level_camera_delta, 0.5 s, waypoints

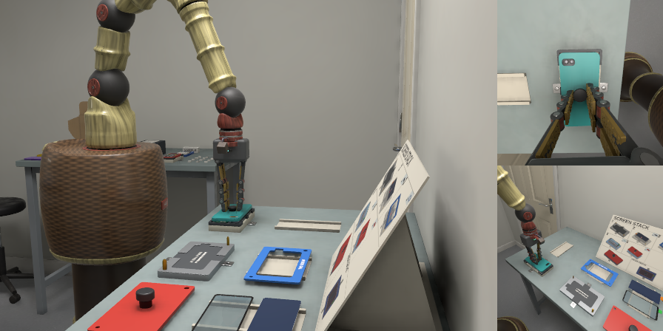R -50 333 1394, 0 100 0, -98 0 21, 25. Camera 389, 0 16 99, 100 2 0

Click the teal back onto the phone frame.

R500503500500500499494
